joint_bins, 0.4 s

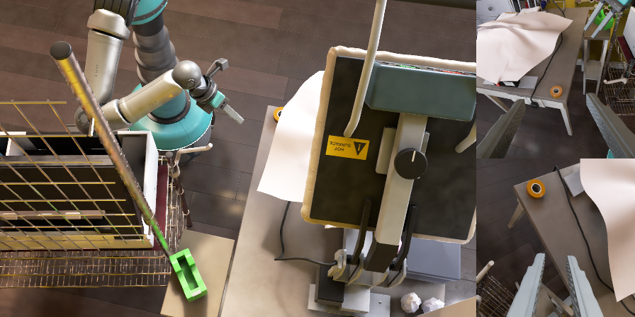R joints -14 61 21 137 60 -85 154, 349 -302 983, 50 7 -86, 75 -54 39, 28. L joints 38 47 -20 133 -95 78 -11, 361 50 1105, 31 -74 -60, -94 -32 -9, 80. Torso joints 275. Camera 490 -948 2228, -8 39 -92, 98 21 1

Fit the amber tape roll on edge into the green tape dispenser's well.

228 130 8 112 104 109 114 89 128 128 128 128 128 128 128 255 128
